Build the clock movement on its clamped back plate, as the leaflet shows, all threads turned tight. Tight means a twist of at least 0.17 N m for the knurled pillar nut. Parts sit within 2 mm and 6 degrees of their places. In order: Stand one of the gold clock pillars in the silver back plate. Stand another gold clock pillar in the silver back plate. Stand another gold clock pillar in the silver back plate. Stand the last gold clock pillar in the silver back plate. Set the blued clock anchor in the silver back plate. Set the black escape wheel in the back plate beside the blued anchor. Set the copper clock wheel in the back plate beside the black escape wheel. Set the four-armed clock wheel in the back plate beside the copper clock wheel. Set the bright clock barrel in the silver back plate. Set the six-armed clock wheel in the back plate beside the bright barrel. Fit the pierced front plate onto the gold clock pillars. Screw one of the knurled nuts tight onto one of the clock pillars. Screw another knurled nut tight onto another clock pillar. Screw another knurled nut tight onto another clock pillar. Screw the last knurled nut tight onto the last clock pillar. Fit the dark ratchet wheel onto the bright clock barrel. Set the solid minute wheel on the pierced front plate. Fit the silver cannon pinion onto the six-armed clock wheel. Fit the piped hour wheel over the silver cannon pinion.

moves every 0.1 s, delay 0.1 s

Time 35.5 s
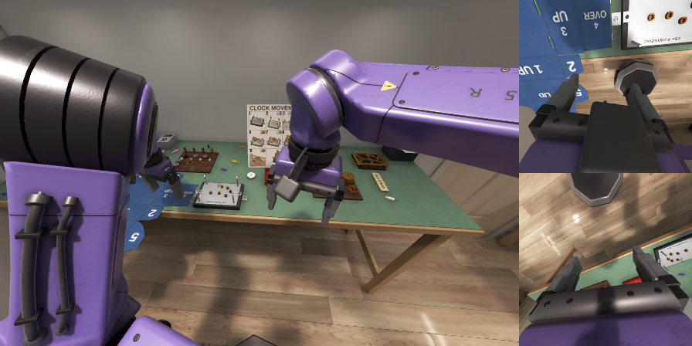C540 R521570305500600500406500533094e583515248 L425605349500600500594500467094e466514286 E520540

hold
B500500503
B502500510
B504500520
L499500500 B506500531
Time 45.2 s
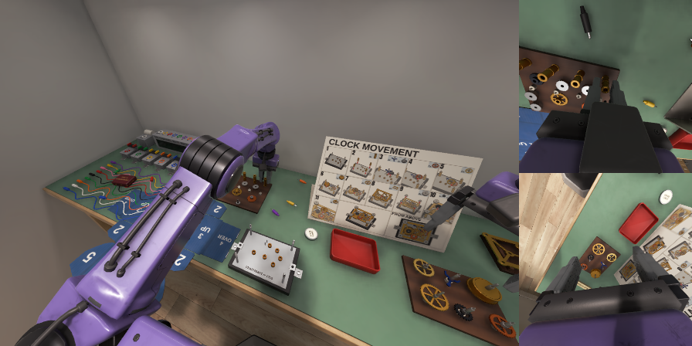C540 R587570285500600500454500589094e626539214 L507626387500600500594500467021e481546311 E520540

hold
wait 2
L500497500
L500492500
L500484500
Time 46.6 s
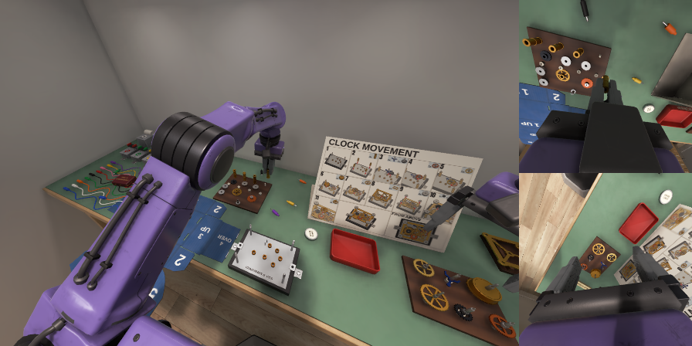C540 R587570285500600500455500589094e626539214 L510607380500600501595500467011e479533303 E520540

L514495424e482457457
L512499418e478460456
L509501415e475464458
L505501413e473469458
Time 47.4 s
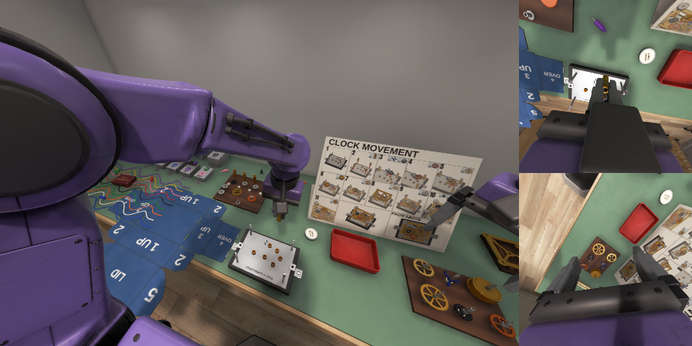C540 R587570285500600500454500589094e626539214 L517605325500600501594500467011e465509275 E520540

L500502424e462493496
L501501436e469497503
L501501448e477499506
L501500462e485500505
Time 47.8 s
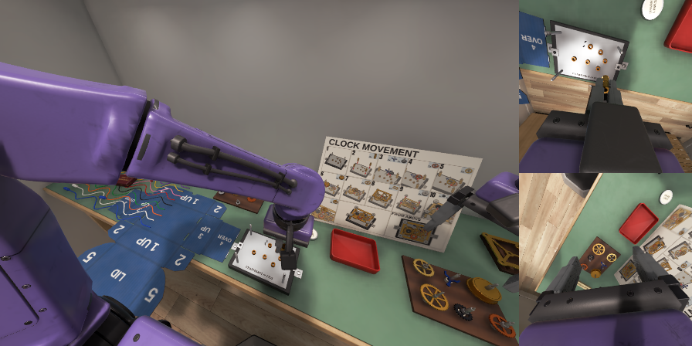C540 R587570285500600500454500589094e626539214 L517605301500600501594500467011e453506271 E520540

L501500474e491500504
L501500486e496501503
Le498501502
L500500498
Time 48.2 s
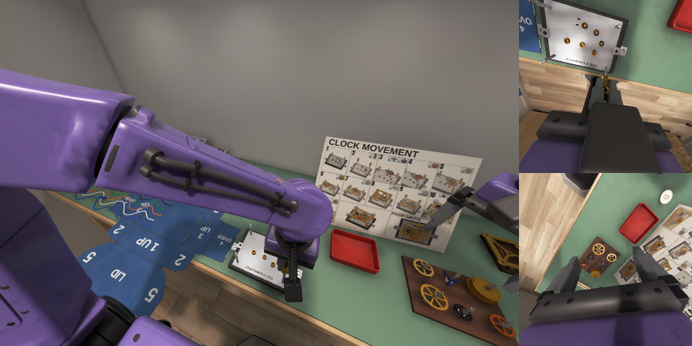C540 R587570285500600500455500589094e626539214 L518605292500600500594500467011e449505272 E520540

hold
hold
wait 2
L500501499e500500503
L500502499e500501506
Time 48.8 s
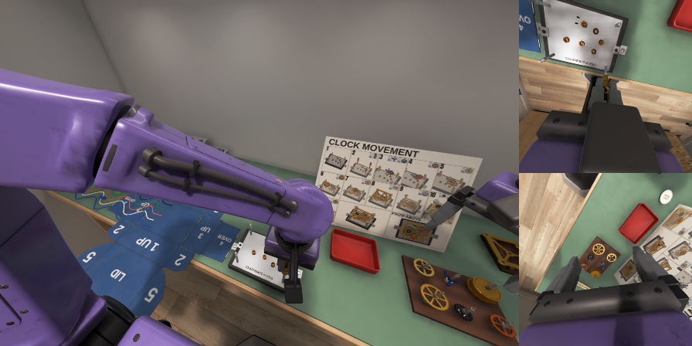C540 R587570285500600500454500589094e626539214 L518605292500600500594500467011e449506272 E520540

L500505499e500502509
L500507499e501503511
L500509500e501504512
L500511500e502505513
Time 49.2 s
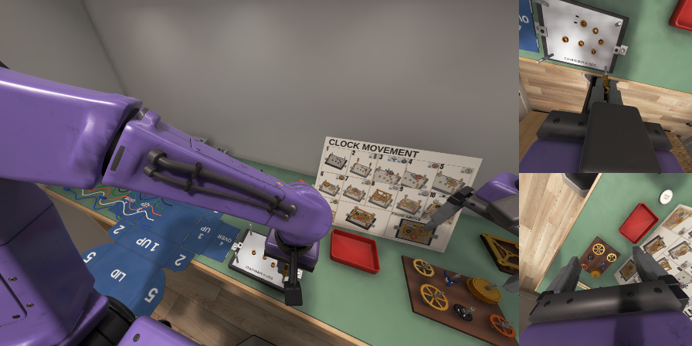C540 R587570285500600500455500589094e626539214 L518607292500600500594500467011e449506275 E520540

L500514500e504506516
L500518500e505508519
L500522500e507509521
L500525500e510508518
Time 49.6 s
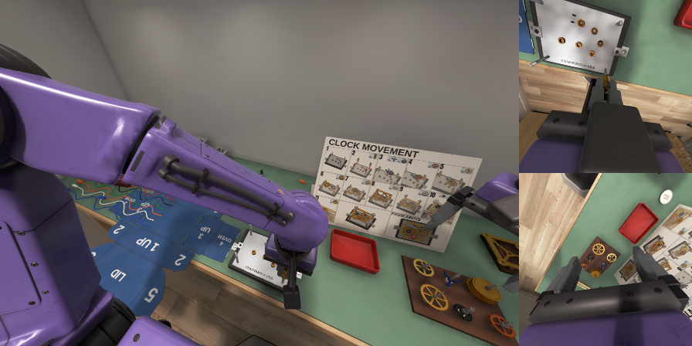C540 R587570285500600500455500589094e626539214 L518611292500600500594500467011e450508280 E520540

L500524500e513506512
L500521499e513504507
L500515499e510503504
L500511500e507503502
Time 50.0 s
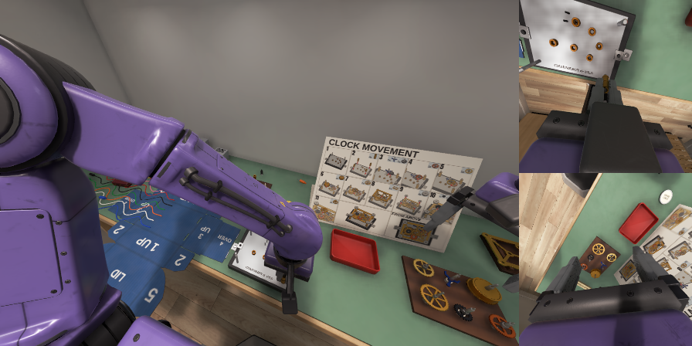C540 R587570285500600500455500589094e626539214 L518620291500600500594500467011e454510285 E520540

L500506500500500500500e505502501
L500504500e503501501
hold
hold
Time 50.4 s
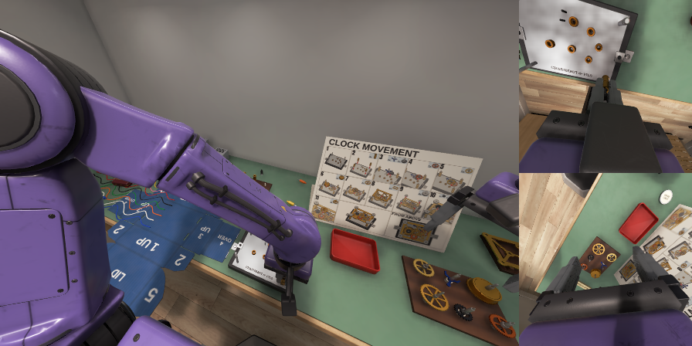C540 R587570285500600500454500589094e626539214 L518622292500600500594500467011e456511285 E520540

hold
L500500500500500500510
L500500500500500500507
hold
hold
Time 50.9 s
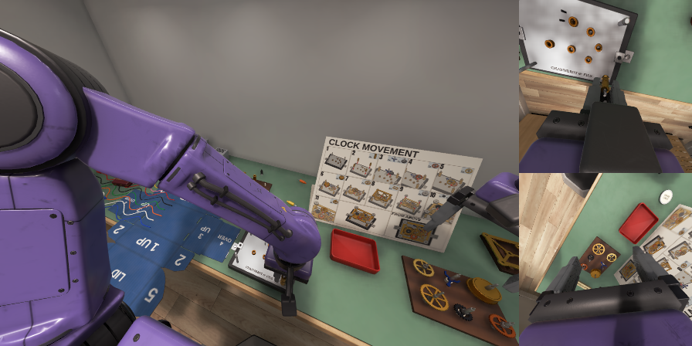C540 R587570285500600500454500589094e626539214 L518622292500600500594500467021e456511286 E520540

hold
L499499500
hold
L500497500
L500494499
L500489500
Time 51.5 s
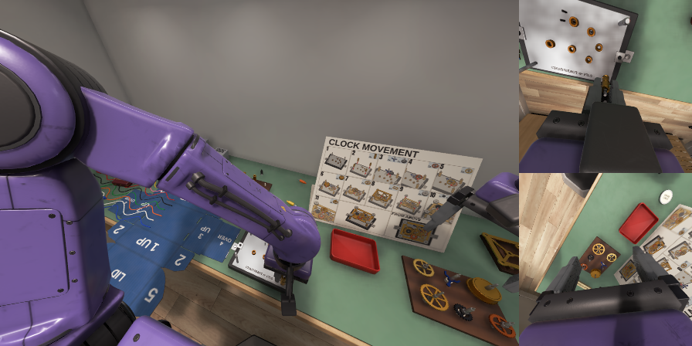C540 R587570285500600500454500589094e626539214 L518622292500600500594500467018e456511285 E520540

L500483500
L500477501e482499501
L499473503e477502507
L497473510e474506515
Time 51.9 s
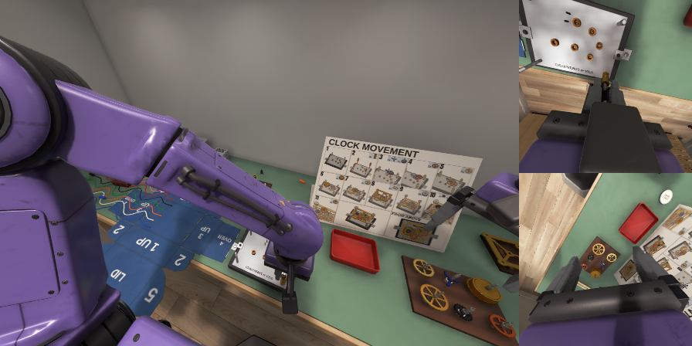C540 R587570285500600500454500589094e626539214 L518617292500600500594500467018e452510285 E520540

L495475519e474509518
L493481532e477511519
L491488544e481512519
L488496557e485514521
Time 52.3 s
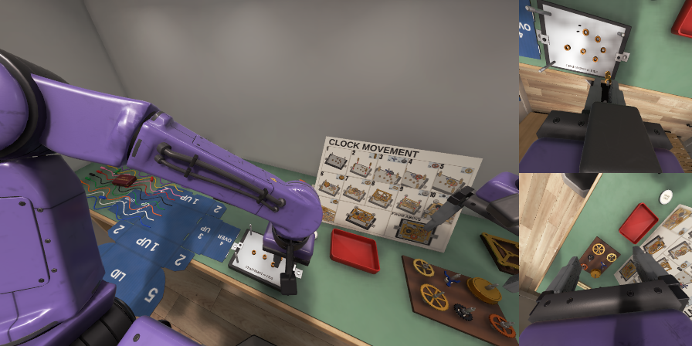C540 R587570285500600500454500589094e626539214 L517609297500600500594500467018e444512290 E520540

L486503567e488517524
L484508575e490520527
L483511579e493522528
L483512581e499521525
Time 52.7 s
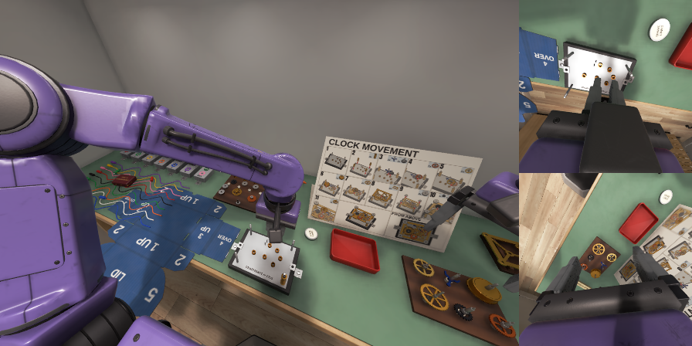C540 R587570285500600500454500589094e626539214 L512608317500600500594500467018e439518298 E520540

L482512582501500500503e502522525
L483511582e505524525
L483510582e506528526
L483510582e510531527
